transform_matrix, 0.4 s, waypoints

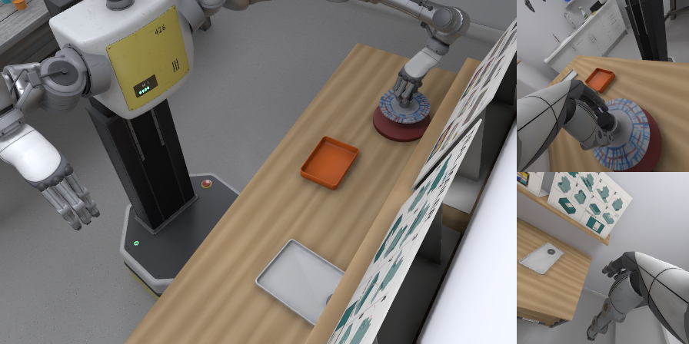R 442 -409 496, 0 0 -100, 100 0 0, 104, tips 9 -10 133, 25 112 135, 7 113 135, -11 113 131. L 578 544 124, 0 0 -100, 20 98 0, 40, tips 14 -23 134, 25 -79 136, 6 -79 135, -11 -79 131. Base. Camera 1070 -522 1187, -46 41 -78, 73 68 -7
right matrix: 0.000 1.000 -0.002 0.442 1.000 0.000 0.000 -0.409 0.000 -0.002 -1.000 0.496; gripper: 0.104; thumb: 0.009 -0.010 0.133; index: 0.025 0.112 0.135; middle: 0.007 0.113 0.135; ring: -0.011 0.113 0.131
left matrix: -0.979 0.205 0.003 0.578 0.205 0.979 -0.003 0.544 -0.004 -0.002 -1.000 0.124; gripper: 0.040; thumb: 0.014 -0.023 0.134; index: 0.025 -0.079 0.136; middle: 0.006 -0.079 0.135; ring: -0.011 -0.079 0.131
base: 0.000 0.000 0.000

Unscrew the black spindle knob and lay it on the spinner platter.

right matrix: 0.000 1.000 -0.003 0.444 1.000 0.000 0.002 -0.409 0.002 -0.003 -1.000 0.496
left matrix: -0.979 0.204 -0.001 0.578 0.204 0.979 0.000 0.544 0.001 0.000 -1.000 0.123
